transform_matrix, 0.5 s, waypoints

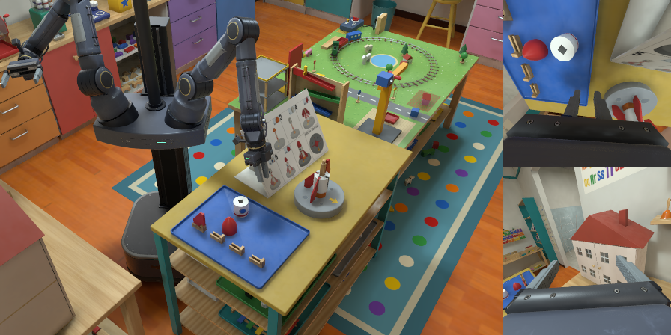R 185 -436 430, 98 18 -7, 17 -98 -10, 110. L 370 481 165, 22 20 -95, -82 57 -7, 25. Base. Camera 1674 497 1328, -76 -3 -65, -5 100 0
right matrix: 0.087 0.174 0.981 0.185 -0.085 -0.980 0.182 -0.436 0.993 -0.099 -0.071 0.430; gripper: 0.110
left matrix: -0.532 -0.817 0.223 0.370 -0.794 0.573 0.202 0.481 -0.293 -0.070 -0.954 0.165; gripper: 0.025
base: 0.000 0.000 0.000

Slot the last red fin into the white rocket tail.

right matrix: 0.087 0.175 0.981 0.185 -0.085 -0.979 0.183 -0.436 0.993 -0.099 -0.070 0.430
left matrix: -0.555 -0.820 0.137 0.468 -0.823 0.566 0.055 0.302 -0.123 -0.083 -0.989 0.153
base: 0.000 0.000 -0.001
